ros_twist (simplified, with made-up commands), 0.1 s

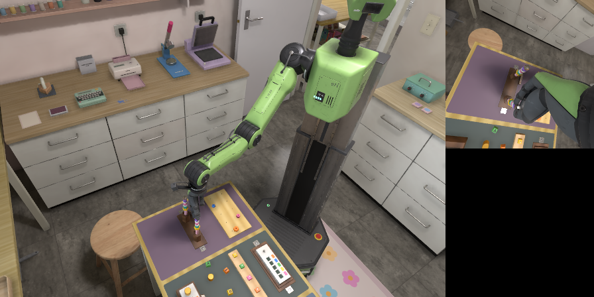R 621 -196 950, 33 45 -83, -54 -64 -55, 8, tips 14 35 124, 23 57 125, 6 58 125, -10 43 56. Base. Camera 1085 235 1925, -58 -42 -70, -62 79 5

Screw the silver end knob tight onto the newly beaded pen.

twist: {linear: {x: -0.005, y: 0.008, z: 0.000}, angular: {x: -0.11, y: 0.16, z: -1.65}}
gripper: {position: 0.000}
thumb: {thumb_x: 0.000, thumb_y: 0.000, thumb_z: 0.000}
index: {index_x: 0.000, index_y: 0.000, index_z: 0.000}
middle: {middle_x: 0.000, middle_y: 0.000, middle_z: 0.000}
ring: {ring_x: 0.000, ring_y: 0.000, ring_z: 0.000}
cmd_vel: {linear: {x: 0.000, y: 0.000}, angular: {z: 0.00}}
